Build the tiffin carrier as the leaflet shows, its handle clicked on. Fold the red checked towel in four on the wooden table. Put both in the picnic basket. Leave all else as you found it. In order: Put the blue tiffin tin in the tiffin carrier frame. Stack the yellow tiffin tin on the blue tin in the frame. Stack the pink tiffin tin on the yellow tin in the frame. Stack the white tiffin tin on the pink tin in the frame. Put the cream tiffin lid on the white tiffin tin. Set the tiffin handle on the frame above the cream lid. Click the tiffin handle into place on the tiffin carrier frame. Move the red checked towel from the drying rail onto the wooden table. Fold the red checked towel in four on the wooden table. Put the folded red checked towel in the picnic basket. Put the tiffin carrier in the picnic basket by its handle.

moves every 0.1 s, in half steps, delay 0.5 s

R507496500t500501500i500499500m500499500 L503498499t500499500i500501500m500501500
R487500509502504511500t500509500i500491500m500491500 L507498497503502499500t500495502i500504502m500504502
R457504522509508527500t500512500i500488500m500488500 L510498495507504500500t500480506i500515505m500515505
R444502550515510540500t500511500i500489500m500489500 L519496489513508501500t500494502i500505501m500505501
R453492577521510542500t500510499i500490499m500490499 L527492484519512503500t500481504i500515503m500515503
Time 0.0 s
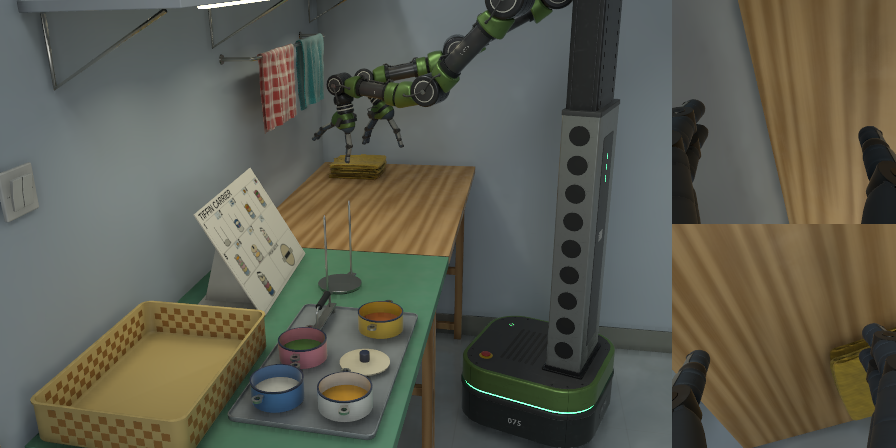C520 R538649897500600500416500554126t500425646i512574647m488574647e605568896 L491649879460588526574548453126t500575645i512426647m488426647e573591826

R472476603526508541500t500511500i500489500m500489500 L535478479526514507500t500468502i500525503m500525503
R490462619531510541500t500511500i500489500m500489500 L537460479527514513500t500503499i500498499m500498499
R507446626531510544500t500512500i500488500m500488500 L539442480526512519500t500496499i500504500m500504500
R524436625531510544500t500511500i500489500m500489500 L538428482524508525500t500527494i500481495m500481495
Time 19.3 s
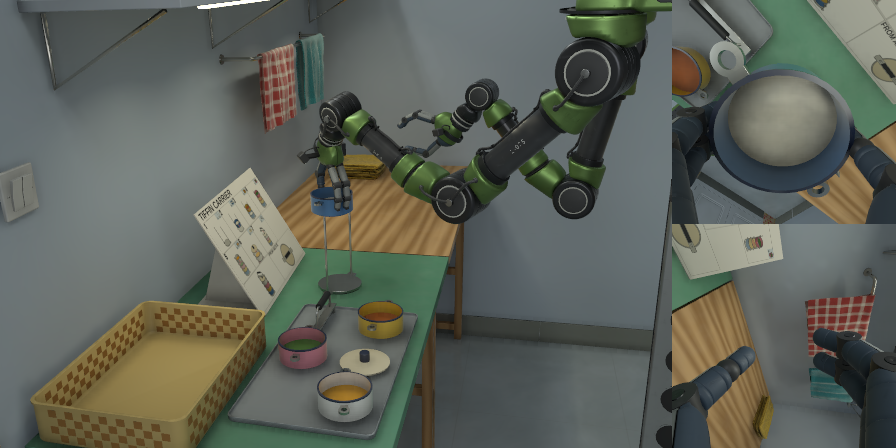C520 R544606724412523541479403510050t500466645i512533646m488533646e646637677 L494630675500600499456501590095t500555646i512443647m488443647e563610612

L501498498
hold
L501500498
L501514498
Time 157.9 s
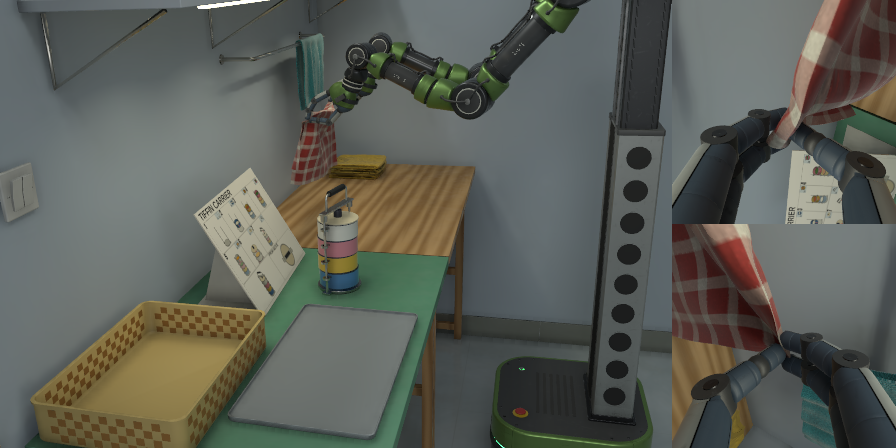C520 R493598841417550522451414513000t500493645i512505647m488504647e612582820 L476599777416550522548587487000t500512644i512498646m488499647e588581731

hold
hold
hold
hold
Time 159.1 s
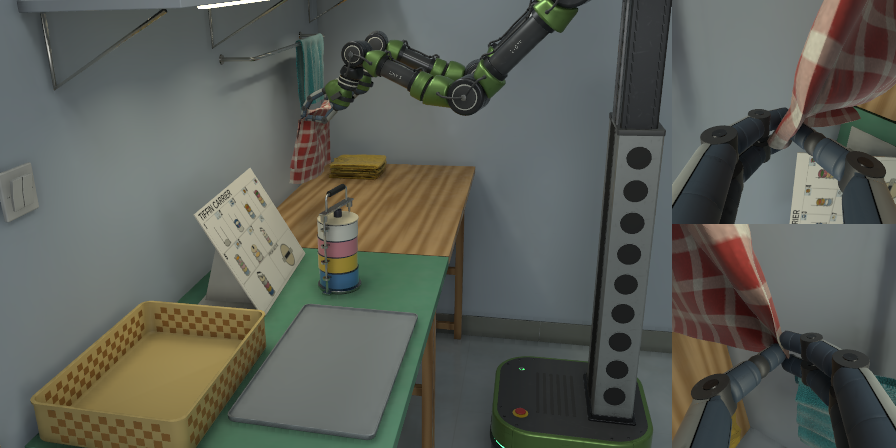C520 R492598842416550522452413513000t500493645i512505647m488504647e612581820 L475598778416550522548587487000t500512644i512498646m488499647e588580732

hold
hold
hold
hold
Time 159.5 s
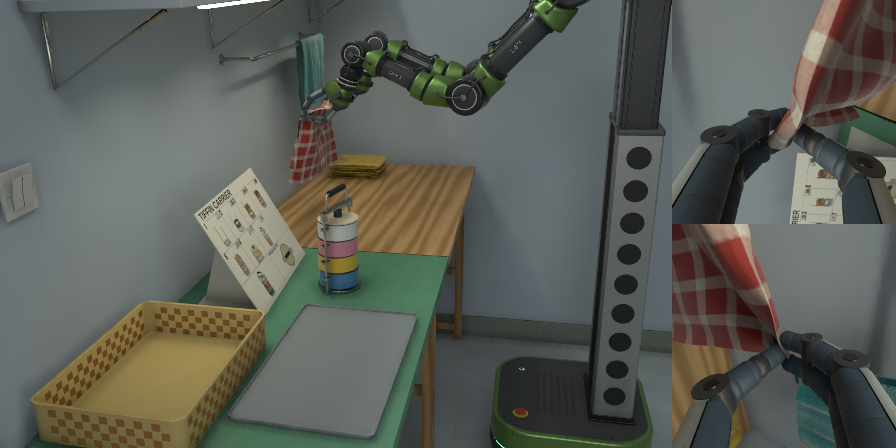C520 R492598842416550522452413513000t500493645i512505647m488504647e611581820 L474598778416550522548587487000t500512644i512498646m488499647e588580732

hold
hold
hold
hold
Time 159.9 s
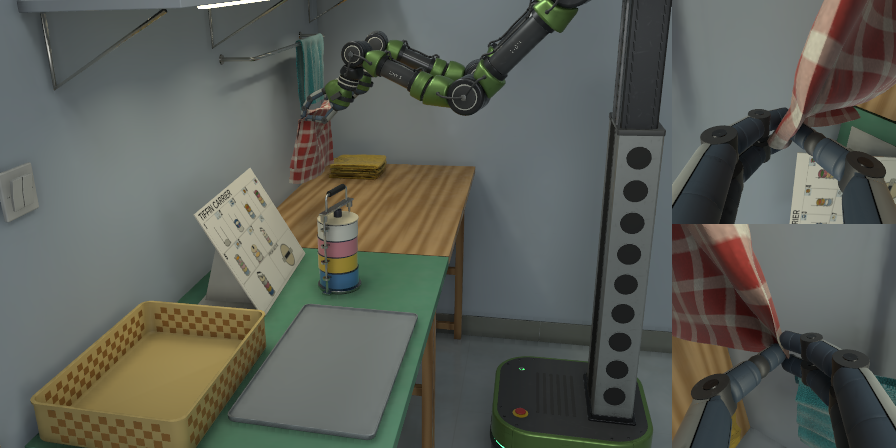C520 R492598842416550522452413513000t500493645i512505647m488504647e611581820 L475598778416550522548587487000t500512644i512498646m488499647e588580732

hold
hold
hold
hold
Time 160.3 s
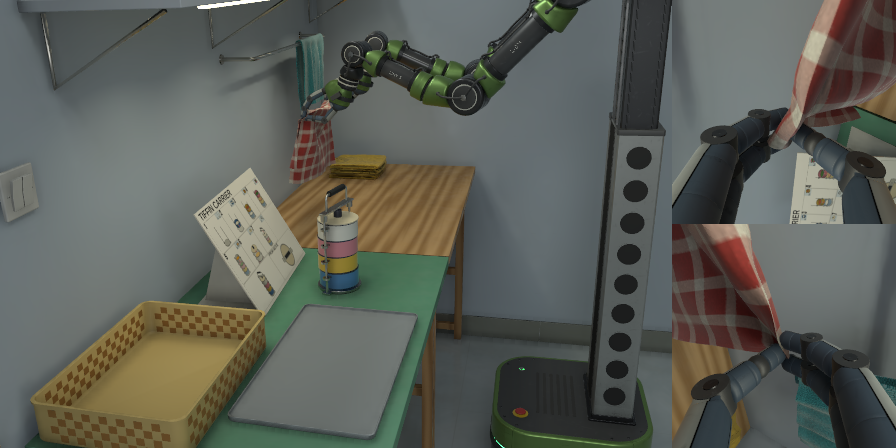C520 R492598842416550522452413513000t500493645i512505647m488504647e611581820 L475598778416550522548587487000t500512644i512498646m488499647e588580732

hold
hold
hold
hold
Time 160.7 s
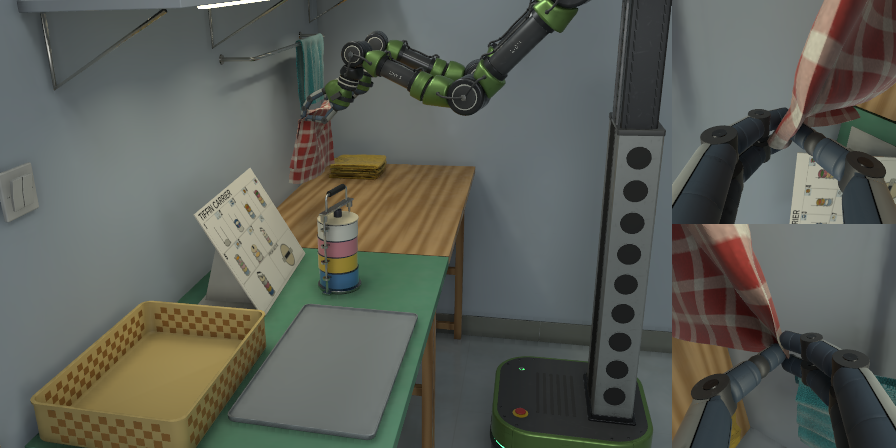C520 R492598842416550522452413513000t500493645i512505647m488504647e612581820 L475598778416550522548587487000t500512644i512498646m488499647e588580732

hold
hold
hold
hold
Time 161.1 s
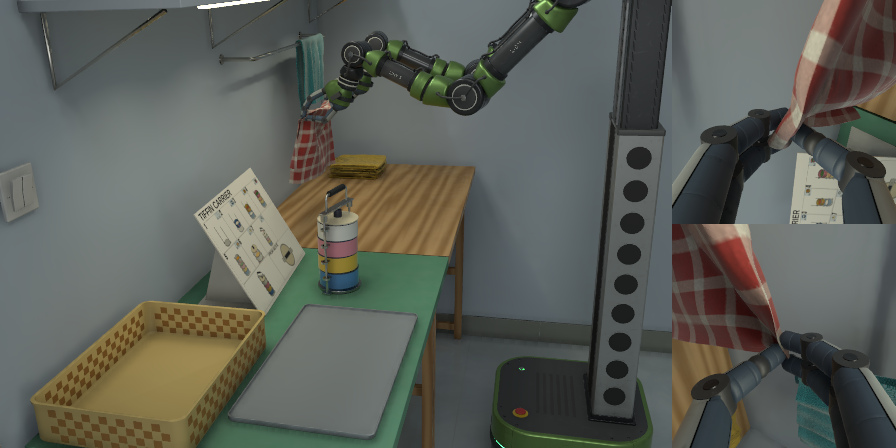C520 R492598842416550522452413513000t500493645i512505647m488504647e612581820 L475598778416550522548587487000t500512644i512498646m488499647e588580732

hold
hold
hold
R503504499e497504501 L503504499e496502502
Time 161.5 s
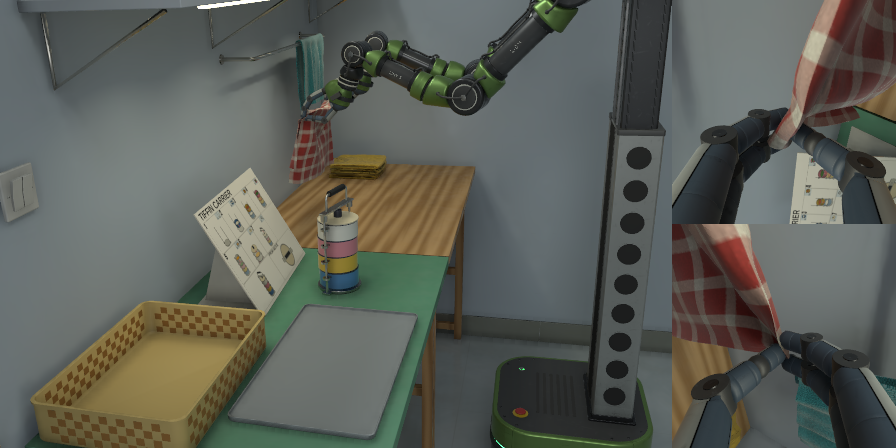C520 R492598842416550522452413513000t500493645i512505647m488504647e611581820 L475598778416550522548587487000t500512644i512498646m488499647e588580732

R503516499e497516501 L503516499e494514501
R503532499e497532501 L503532499e494530501
R503548499e497544501 L503548499e496542502
R503560499e500552500 L503562499e497550501
R503562499e500554500 L503564499e497552501
R503556499e499552502 L503558499e497552501
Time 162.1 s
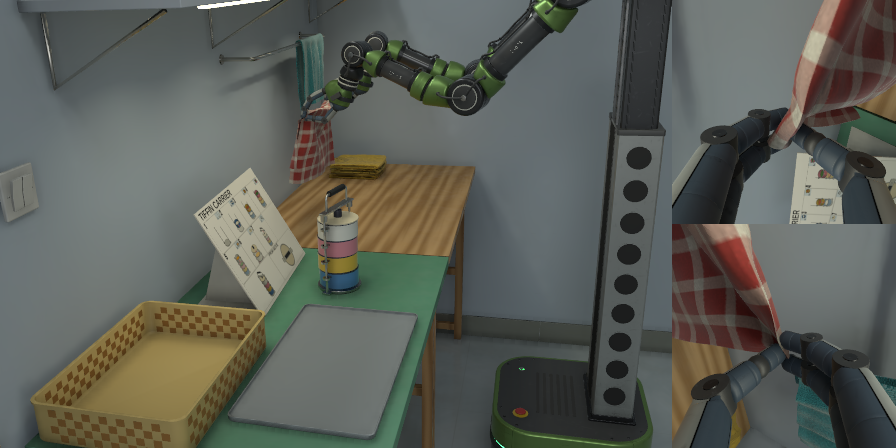C520 R492599842416550522452413513000t500493645i512505647m488504647e612582820 L475599778416550522548587487000t500512644i512498646m488499647e588581732

R503550499e497550501 L504550498e494550501
R503548499e497550501 L504548498e494548501
R503550499e497550501 L504550498e494548501
R501550498e497550501 L503550499e494548501
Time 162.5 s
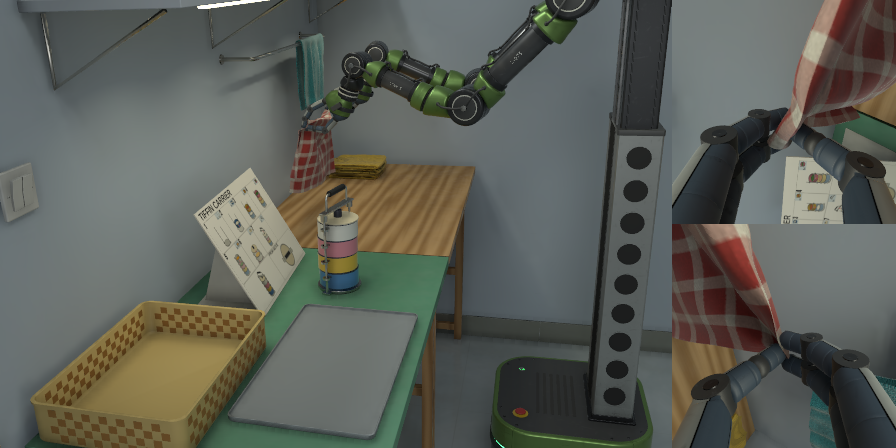C520 R492609842416550522451413513000t500493645i512505647m488504647e612591820 L475609778416550522548587487000t500512644i512498646m488499647e588590731

R501550498e497550501 L501550498e494548501
R501550498e497550501 L501550498e494548501
R503550499e497550501 L503550499e494548501
R503546499e496550502 L503546499e494548501
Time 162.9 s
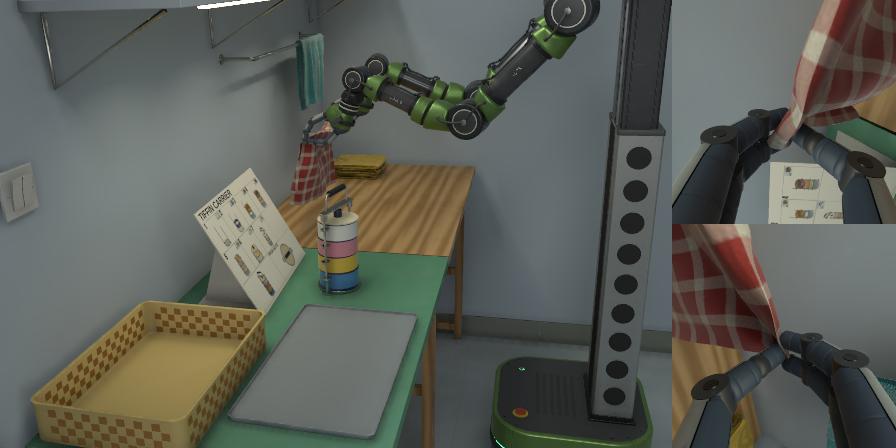C520 R492618842416550522452413513000t500493645i512505647m488504647e612600820 L475618778416550522548587487000t500512644i512498646m488499647e588599731

R503534499e494546501 L503536499e493544503
R503518499
hold
hold
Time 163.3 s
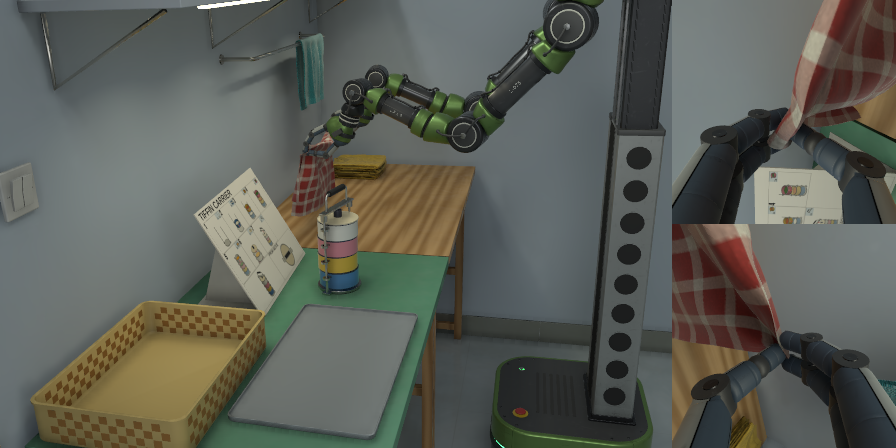C520 R492627842416550522452413513000t500493645i512505647m488504647e612609820 L474627777416550522548587487000t500512644i512498646m488499647e588608731

hold
hold
hold
hold
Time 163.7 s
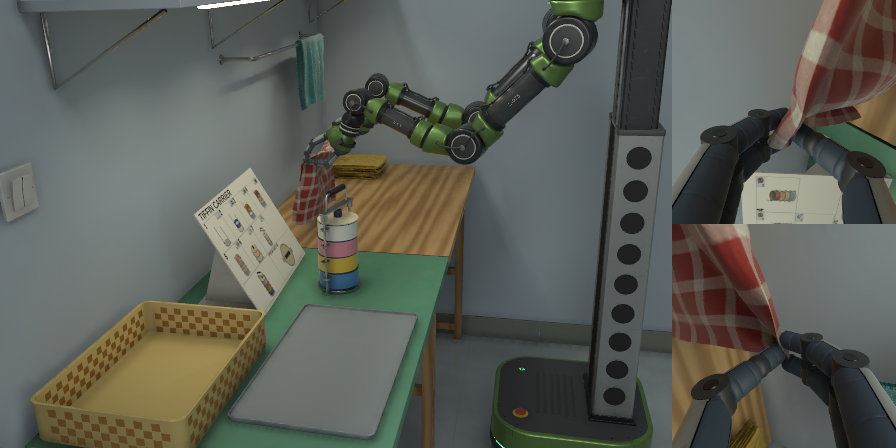C520 R492631842416550522452413513000t500493645i512505647m488504647e611615820 L474632778416550522548587487000t500512644i512498646m488499647e588614732

hold
hold
R508514498 L509514497499500497500
R515530498499498497500 L517528492500500496500
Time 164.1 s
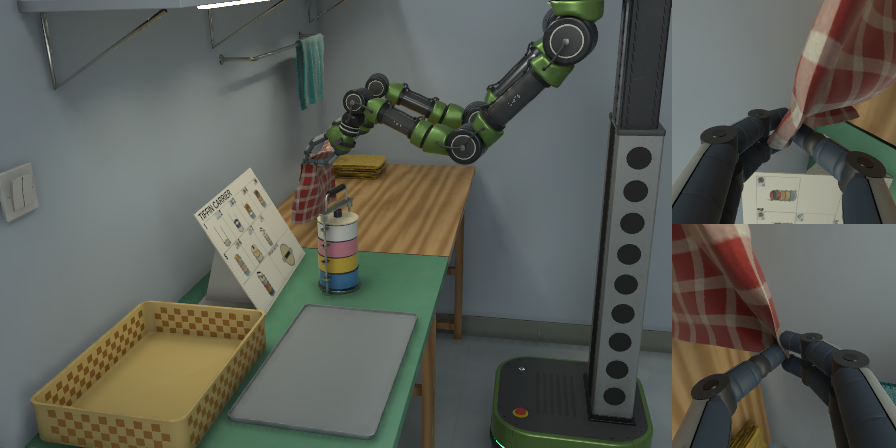C520 R492631842416550522452413513000t500493645i512505647m488504647e611615820 L475632777416550522548587487000t500512644i512498646m488499647e588614732

R527546496498498496500 L526544488499500494500
R537548495498500496500 L536546485499498494500
R556546491498500496500 L554542482
R572540484 L572538480
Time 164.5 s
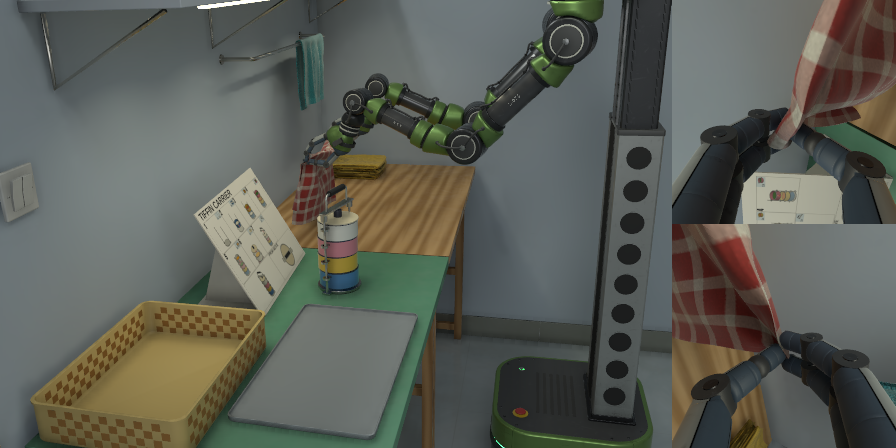C520 R492632842416550522452413513000t500493645i512505647m488504647e612615820 L475632777416550522548587487000t500512644i512498646m488499647e588614732

R587534480 L588534478
R594532475 L593530477
R596530476 L596530476
R594530475 L596530476
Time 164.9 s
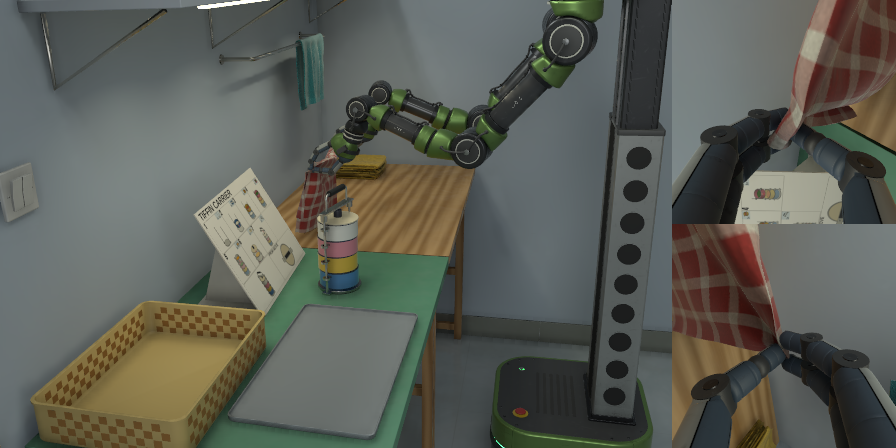C520 R497640841417552521449415513000t500493645i512505647m488504647e617620819 L480640775418553521551585487000t500512644i512498646m488499647e592618729

R593534477 L593534477
R592538476 L592536476501500498500
R593546477499500497500 L593544477499500497500
R596554476 L596552476500500496500
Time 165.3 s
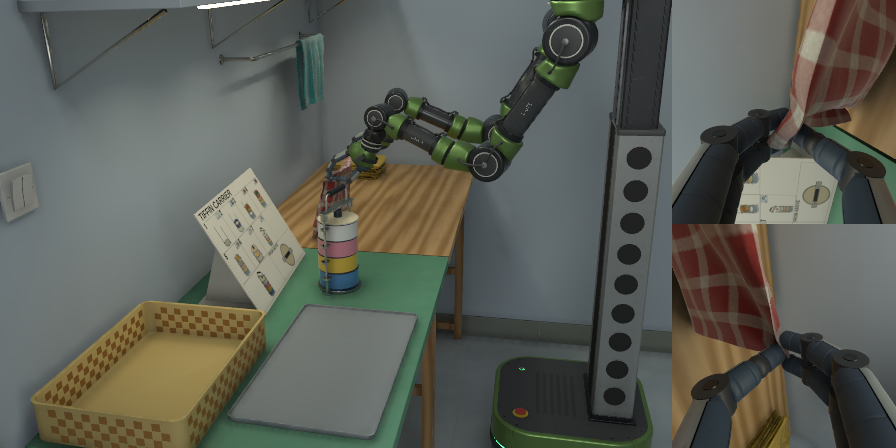C520 R512646837418553521449415513000t500493645i512505647m488504647e631628817 L495645771418553521551585487000t500512644i512498646m488499647e605627724

R596562476499500494500 L598564477499500494500
R596570476499500494500 L597570474499500494500
R594574475499500494500 L596574476499500494500
R596576476499500494500 L596574476499500494500
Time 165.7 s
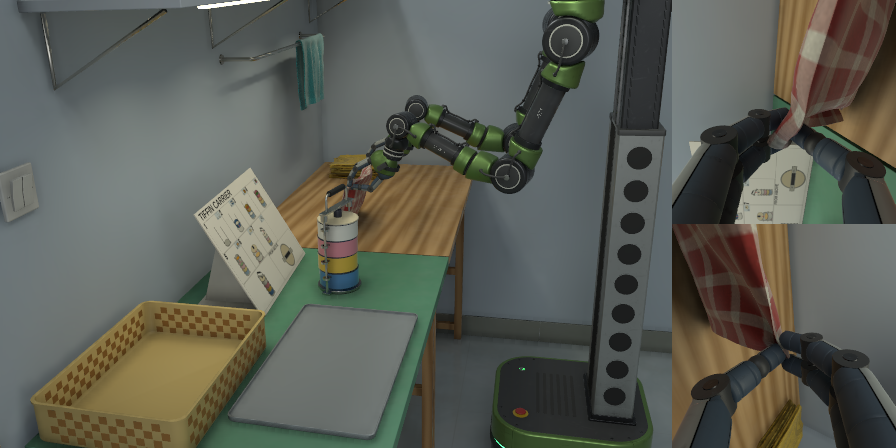C520 R528652833418553521449415514000t500493645i512505647m488504647e646634814 L511652767418554521552584487000t500512644i512498646m488499647e619634718

R596576476499500494500 L596574476497500493500
R595576478498500492500 L596574476497502493500
R593576477498500492500 L594574475498500492500
R591570477 L591572477500500493500
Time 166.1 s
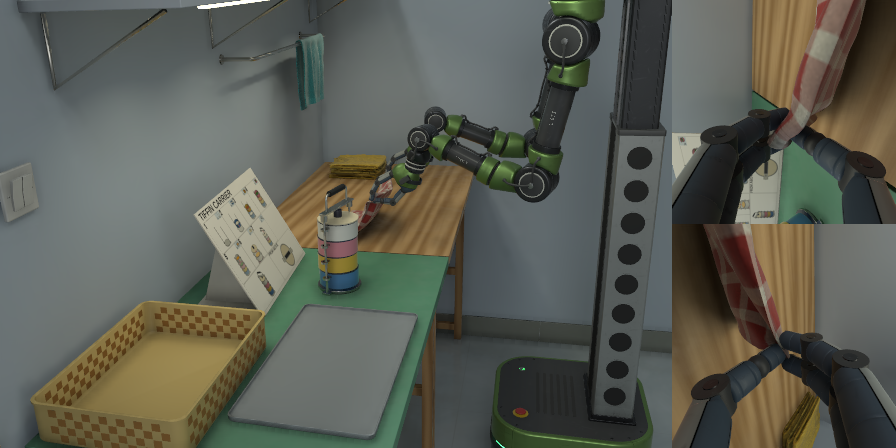C520 R542662829419555521447417514000t500493645i512505647m488504647e659637812 L525662764420556521554583486000t500512644i512498646m488499647e631637713

R578558479499500494500 L578560481500500493500
R565544484498500492500 L566546483498500492500
R551532487497500491500 L552530486498500492500
R543524489498500489500m500485493 L543522489497500491500t500485493i500510495m500513493
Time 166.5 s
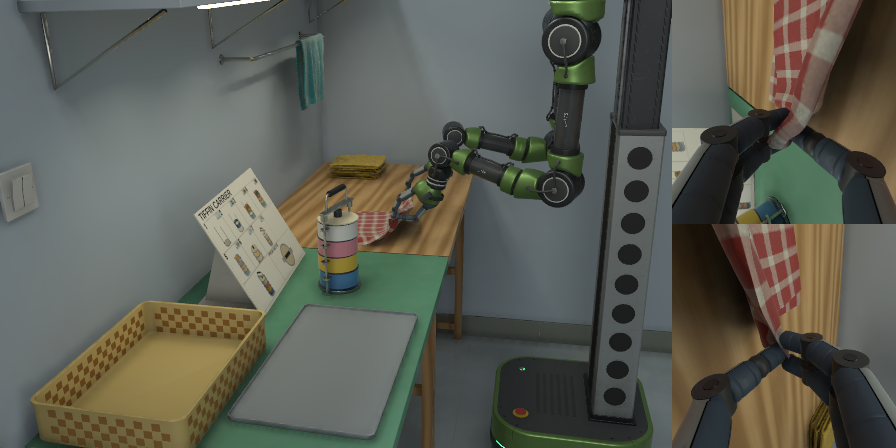C520 R560677825422559520443419515000t500493645i512505647m488504647e679638811 L543676759422560520558580485000t500512644i512498646m488499647e648638702

R531514492t500507495i500495496m500495496 L529514492t500494497i500501498m500503497
R518506495t500488500i500514500m500514500 L518508495t500510500i500483501m500483500
Rt500475500i500527500m500527499 L508502498t500521501i500472501m500470500
Rt500472501i500529500m500529500 L503500499501500498500t500524502i500470501m500470500
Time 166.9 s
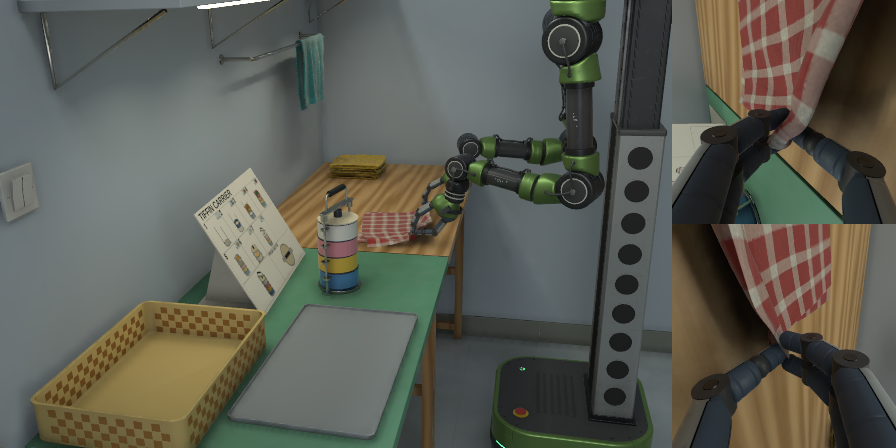C520 R572686821424563520439422516000t500493645i512505647m488504647e690637810 L555685756425563519561578485000t500512644i512498646m488499647e656637696

Rt500481500i500519500m500520500 Lt500515501i500481500
Rt500493500i500508500m500508500
Rt500494501 Lt500505500i500498500
Rt500494501 L503500499m500499500
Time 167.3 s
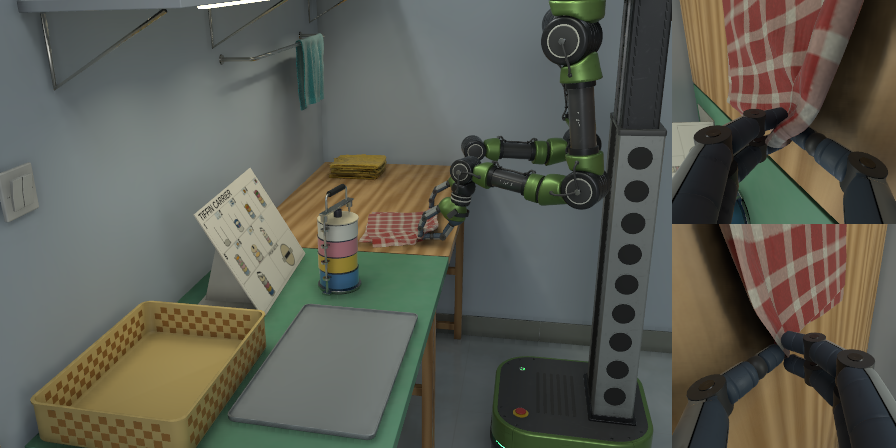C520 R576688820427565519437424516014t500483645i512515647m488515647e692636811 L559687755427565519563576484016t500519644i512486646m488487647e657637694

R507500500t500493501 L506496499499500502500t500506500
R511496498499500502500t500489501i500503500m500503500 L511492498501500503500t500510500i500497500m500497500
R519490496501500503500t500480500i500510500m500510500 L517488496t500518500i500490500m500490500
R525484495t500478500 L522484495t500518500
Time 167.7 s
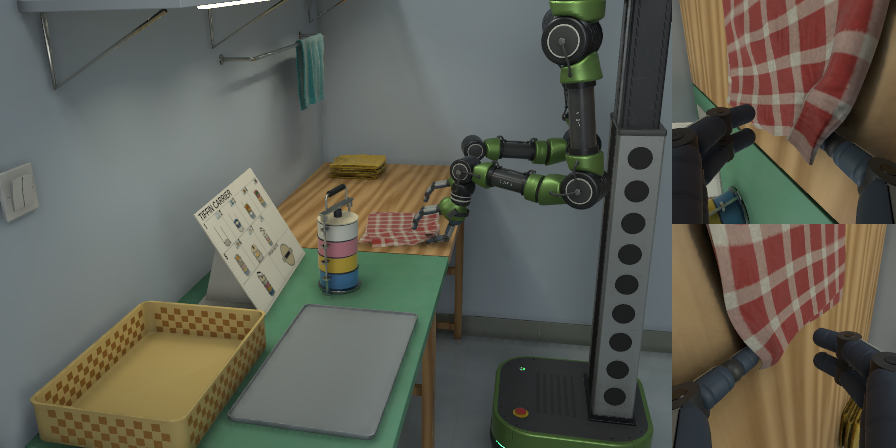C520 R576687820426565519437424516046t500470645i512533647m488533647e692636811 L559687755427566519564575484046t500531645i512467646m488467646e657637695

R534476488496506500500t500479499 L528474497504496498500t500517500
R537468483488514497500t500482499 L529466502507488493500t500514500
R524464477474528493500 L505462518515474481500
R505464474462542490500 L477462535524460470500t500498500
R487464473452552486500t500507501 L453464548531450463500t500492500
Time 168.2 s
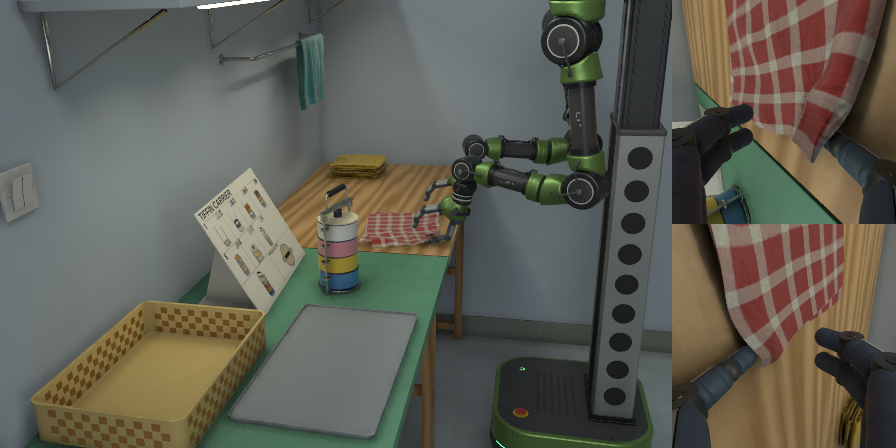C520 R577686820426564519438423516054t500465645i512536647m488536647e693636811 L560686755426565519563576484055t500537645i512464647m488464646e658637694

R478466472446560484500t500511501 L443466556532444457500t500491500
R476468468444562483500t500511501 L438468560534442455500
R475472465445564482500 L436470563532438454500
R474480459449566479500 L435478568527436453500
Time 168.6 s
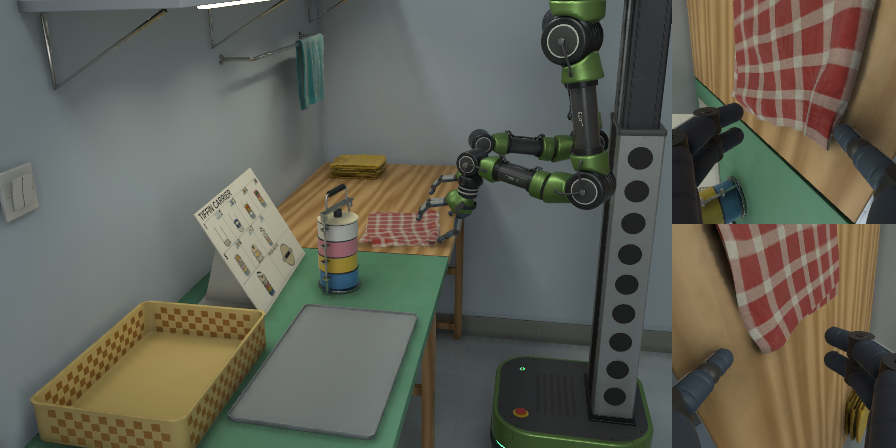C520 R582681817429567521439427529081t500444644i512543647m488543647e696635811 L564680755429568516569573494079t500554645i512457647m488457646e656637695

R471486456452568479500 L434484574523432453500
R466494450456568476500 L430492579519432453500
R464500446458570473500 L428498582514430452500
R460508444462568471500 L428506587510430452500
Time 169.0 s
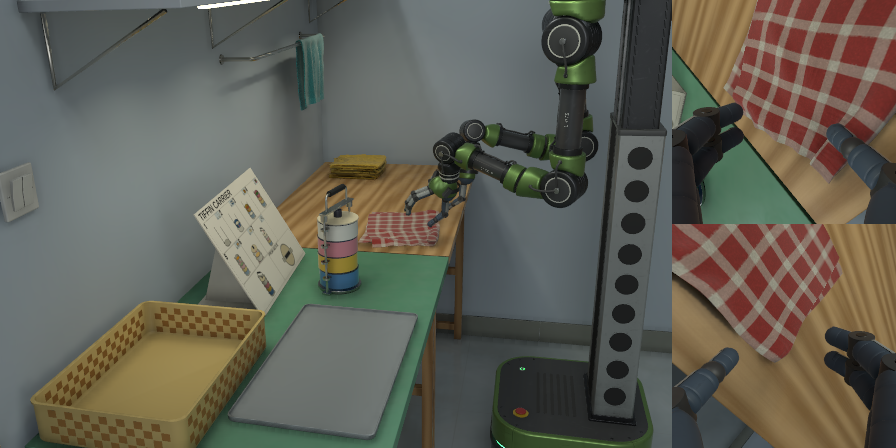C520 R579676812443580520451447569072t500454645i512543647m488543647e685637811 L554675765444582509580551531071t500545645i512457647m488457646e639638708

R460512441465568470500 L429512588507430452500
R461516442471562472500 L433518586505434456500
R465516447474556474500 L441518577503442459500
R475514458481542481500 L456514557502456468500
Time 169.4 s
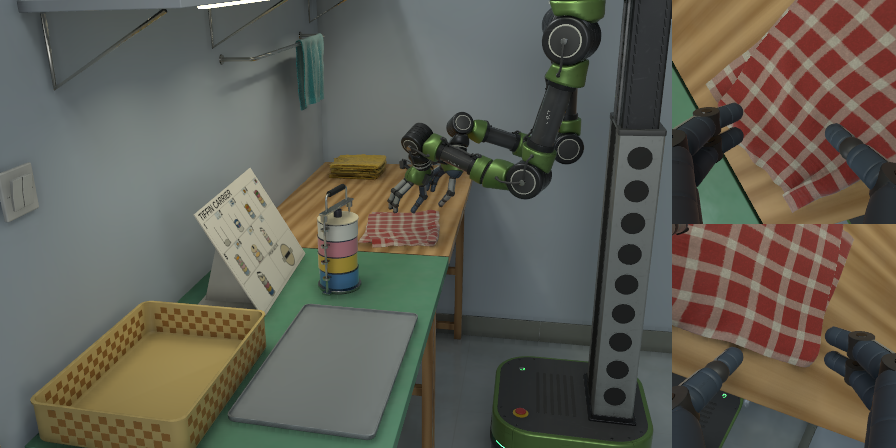C520 R574674804462591515479475595070t500455645i512543647m488543647e674638811 L543673778467594502570523567070t500545645i512457647m488457646e618633721

R482510472487528487500 L471508538501470479500
R492504483493516493500 L487504520501484491500
R498500492
hold
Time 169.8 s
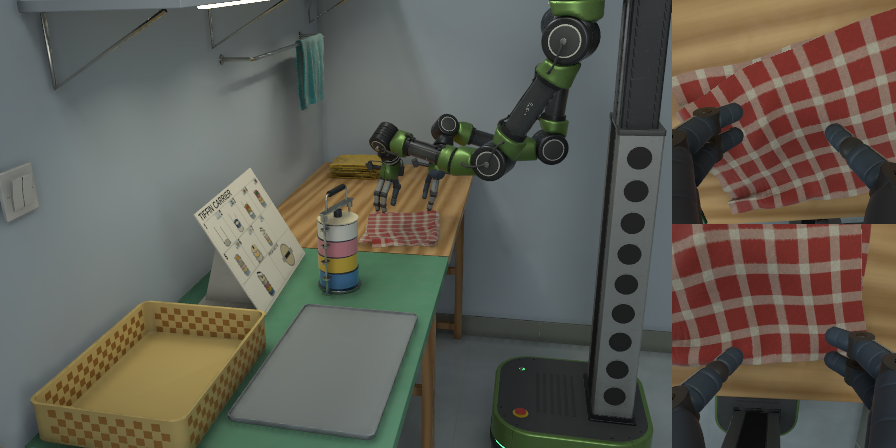C520 R568676796481598509511494599070t500455645i512543647m488543647e665638811 L533676791491600497546506589070t500545645i512457647m488457646e603624731

hold
hold
L499502480
L498502456497500501500
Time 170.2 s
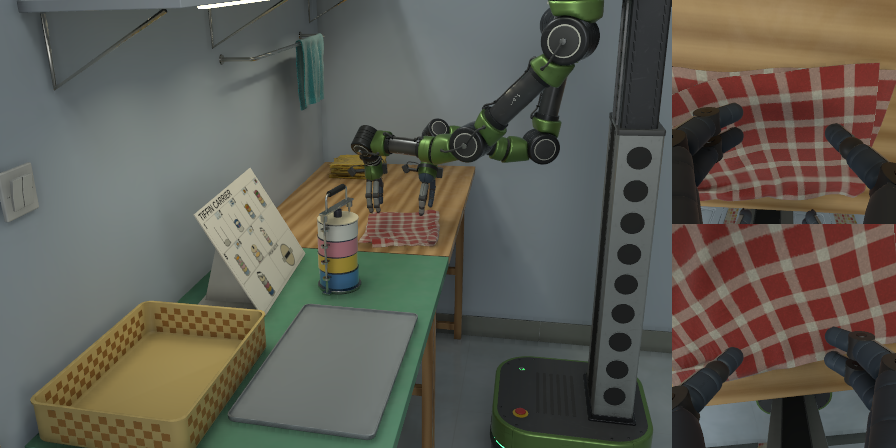C520 R564678790492600502532501595070t500455645i512543647m488543647e659637810 L526678800508600498525500597070t500545645i512457647m488457646e591614738

L494506420492500502500
L494506391489500502500
L492508371486500503500
L490510363486500503500
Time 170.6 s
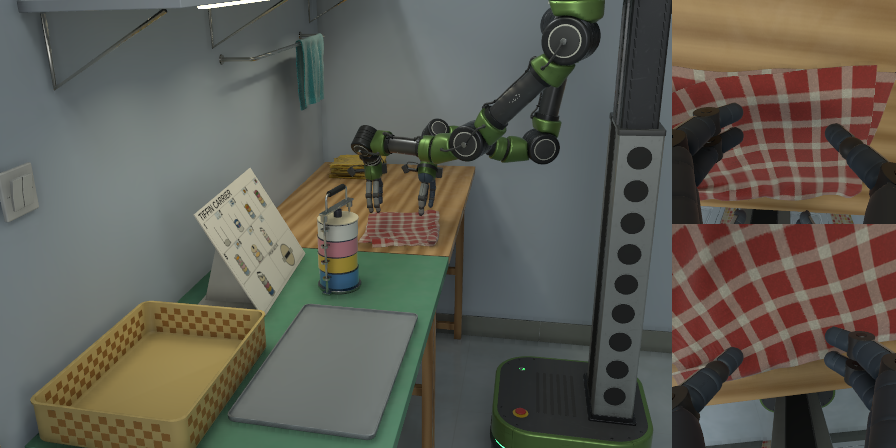C520 R564678790492600502532501595070t500455645i512543647m488543647e659637810 L527678800508600498525500597070t500545645i512457647m488457646e591614738

L490510360483500504500
L490510360483500504500
L490510363483500504500
L490510370486500503500
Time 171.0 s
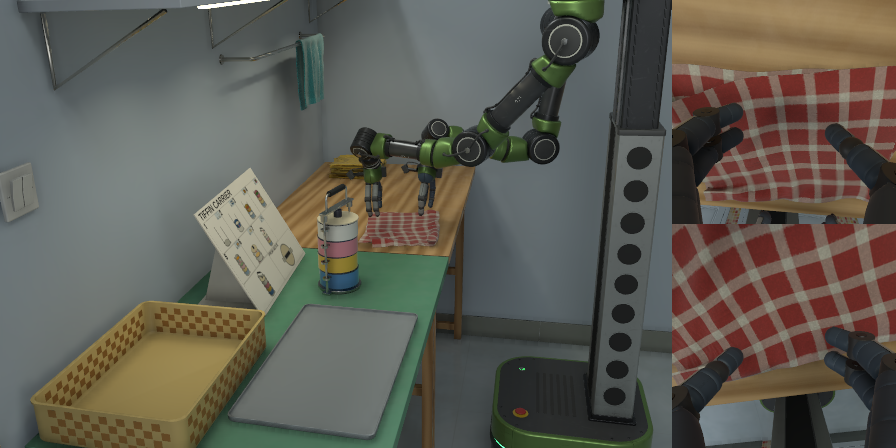C520 R564678790492600502532501595070t500455645i512543647m488543647e659637810 L525679789507600494525504597070t500545645i512457647m488457646e593617733

L493514393489500502500
L494516420492500502500
L497526448
L499532468
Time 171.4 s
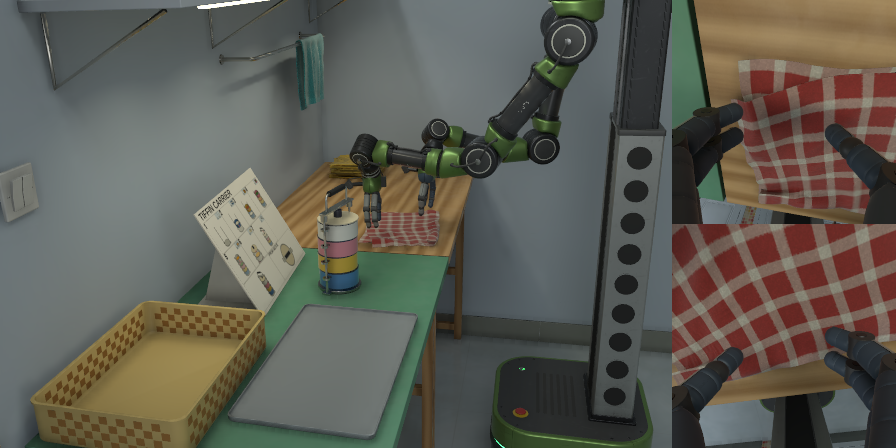C520 R564678790492600502532501595070t500455645i512543647m488543647e659637810 L523681762504599485525513596070t500545645i512457647m488457646e597624722

L499538483497500501500
L498536492
L491524499
L484512506
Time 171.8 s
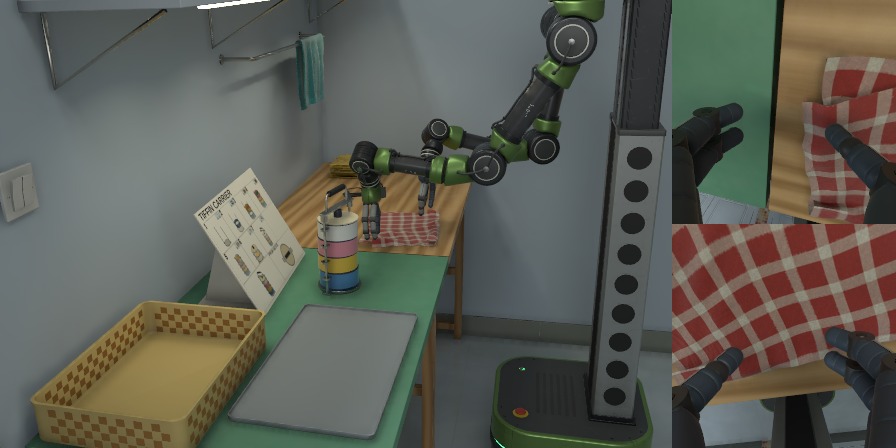C520 R564678790492600502532501595070t500455645i512543647m488543647e659637810 L521683746503598480525519595070t500545645i512457647m488457646e599625717

L477506509t500500501
L475506510
L472504510
L474504512t500502501
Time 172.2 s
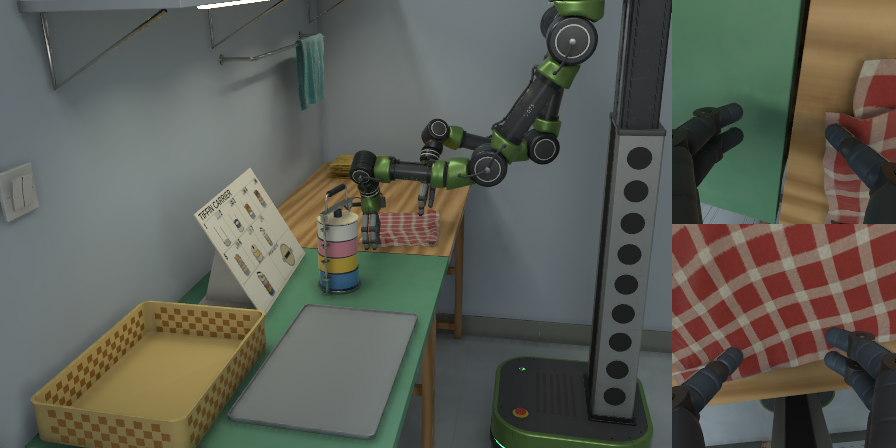C520 R564678790492600502532501595070t500455645i512543647m488543647e659637810 L520690741503598478525520595070t500545645i512457647m488457646e598625716

L474504512t500503501
L475504513
L476506511
L476502511t500504500
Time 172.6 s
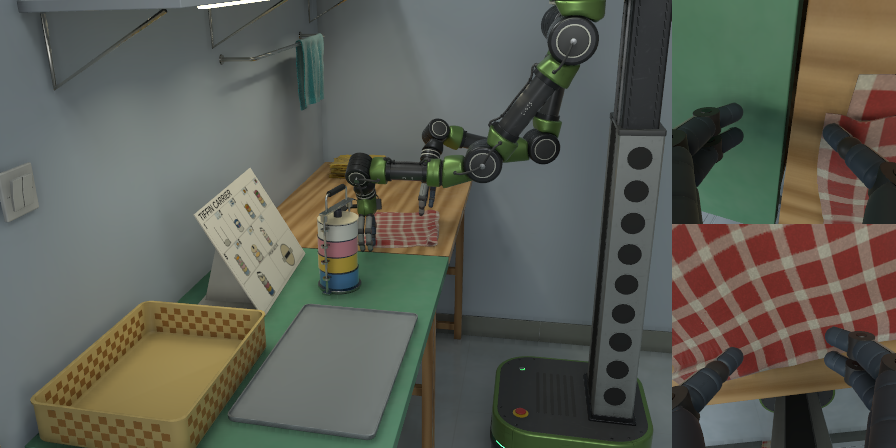C520 R564678790492600502532501595070t500455645i512543647m488543647e659637810 L517690743503598479525520595068t500542645i512457647m488457646e593622717

L485490509
L492474509t500504500
L504458517499498502500
L512450529502498501500t500499500
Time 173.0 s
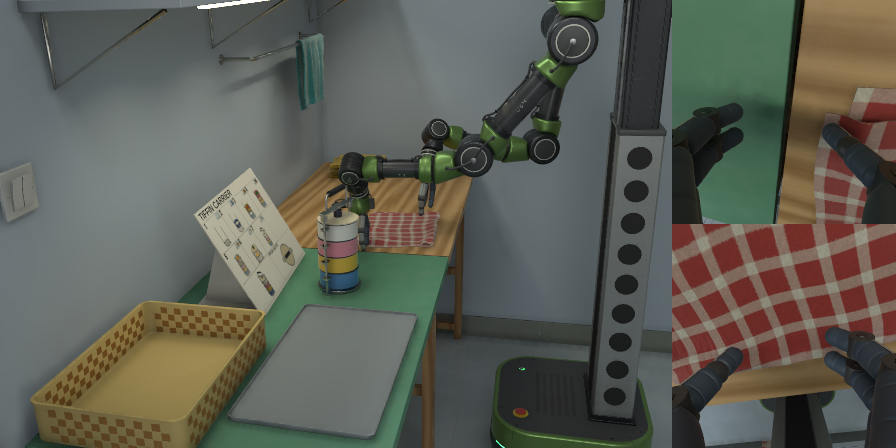C520 R564678790492600502532501595070t500455645i512543647m488543647e659637810 L512690745503598479525520595068t500542646i512457647m488457646e588618719

L522460555507500500500
L532472580511500498500
L538482603514500497500t500499500
L541486614514500497500
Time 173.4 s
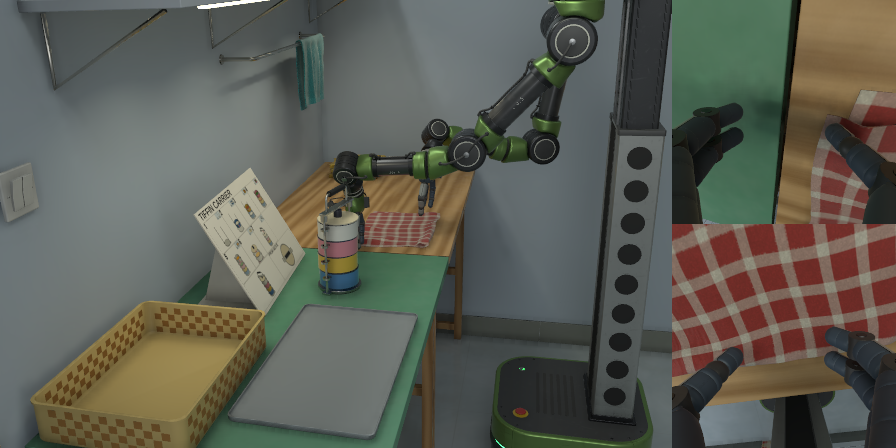C520 R563678790492600502532501595070t500455645i512543647m488543647e659637810 L509688746503598478525520595071t500546646i512457647m488457646e586616720

L542486620515500495500
L544486621517500496500
L542486620517500496500
L542488612515500498500
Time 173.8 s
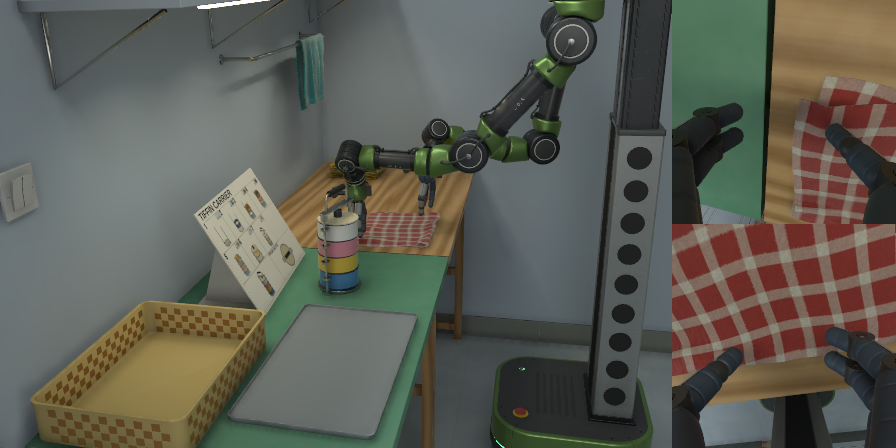C520 R564678790492600502532501595070t500455645i512543647m488543647e659637810 L512681756503598482525516596070t500545646i512457647m488457646e589617723

L533490593514500497500
L526492567
L514494537506500499500
hold
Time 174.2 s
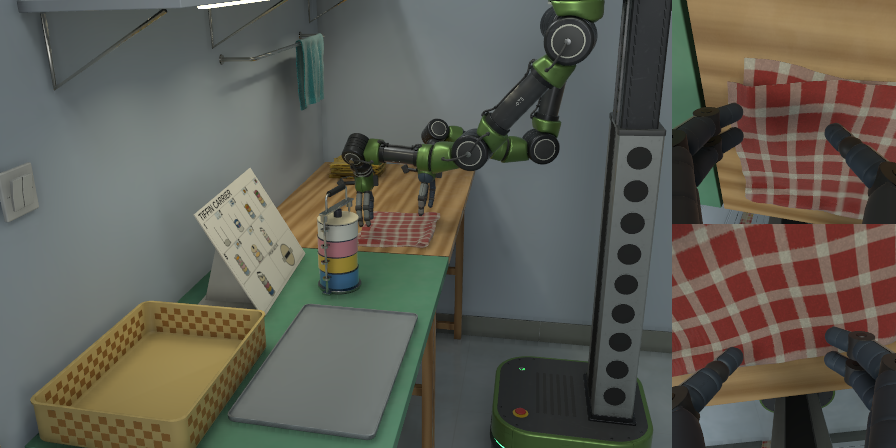C520 R564678790492600502532501595070t500455645i512543647m488543647e659637810 L519680774506599490525509596070t500545646i512457647m488457646e590617728

L503498502
hold
hold
hold
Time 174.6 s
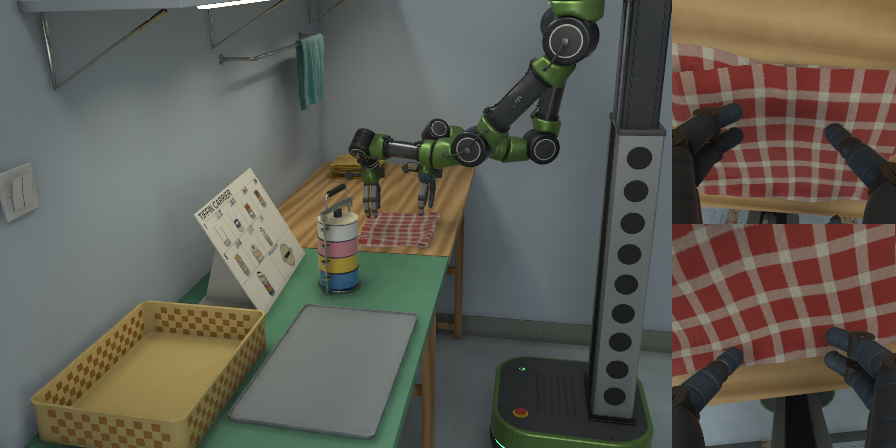C520 R564678790492600502532501595070t500455645i512543647m488543647e659637810 L525678792507600497525501597070t500545646i512457647m488457646e592616734

R499514494 L497514493
R496528488 L493530488
R492542483 L491544485
R492546483 L491548485
R494544487 L495544490
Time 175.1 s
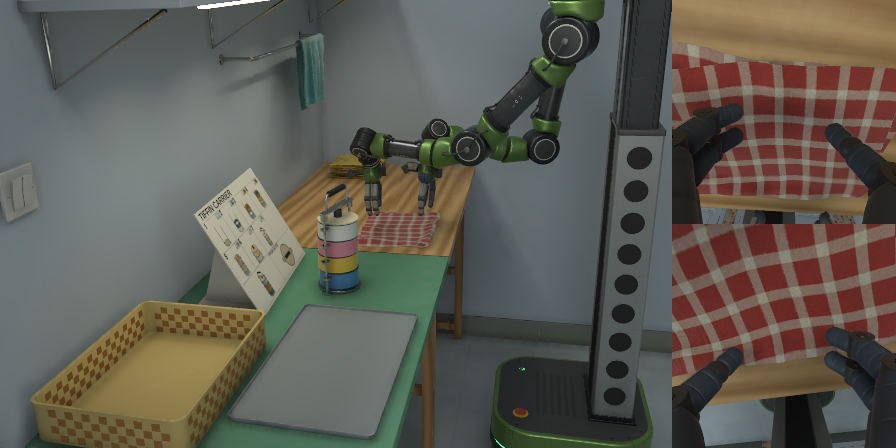C520 R564678790492600502532501595070t500455645i512543647m488543647e659637810 L525678793507600498525500597070t500545646i512457647m488457646e592616734

R500540493 L497538493
R502534497 L501534498
R503530499 L503530499
R503520499 L503520499
